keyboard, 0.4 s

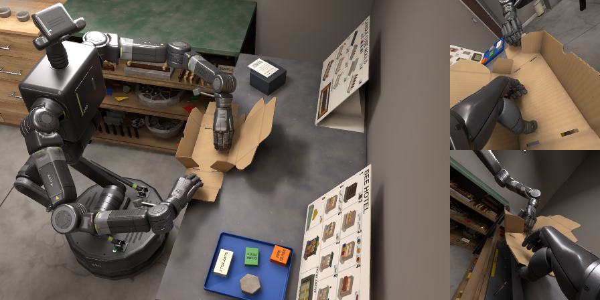R -150 1221 896, 23 83 51, 34 -55 76, 45, tips 15 16 124, 21 76 126, 4 77 125, -12 77 122, -28 79 109. L -43 1234 1142, 1 100 -1, 8 1 100, 65, tips 15 -5 124, 21 -84 125, 4 -85 125, -12 -87 122, -27 -89 109. Base. Camera 1250, -1 75 66, 100 2 0

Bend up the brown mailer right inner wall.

R> d15 r72 w49 k8 q2 j3 x1 L> x3
